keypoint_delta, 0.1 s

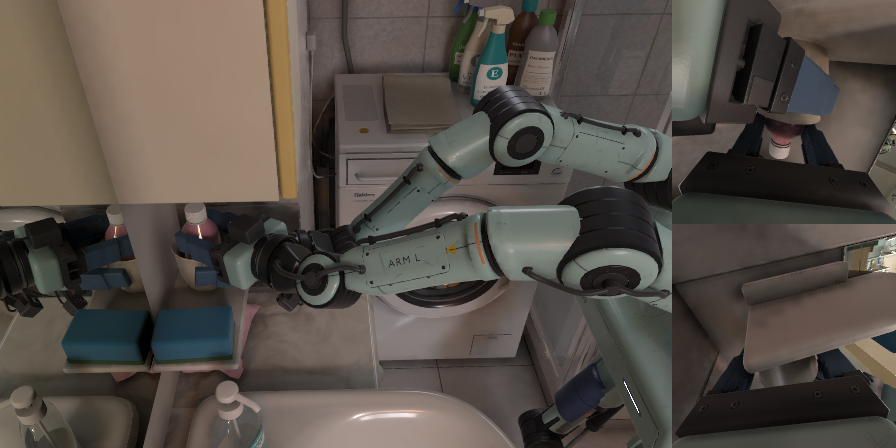R -196 574 624, -96 -17 -21, 22 0 -98, 78. L -190 527 622, -81 14 57, -58 0 -82, 50. Camera 753, 0 64 77, 100 0 0

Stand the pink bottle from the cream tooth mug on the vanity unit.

R500500500502500492498500509 L501490499504498507496498495
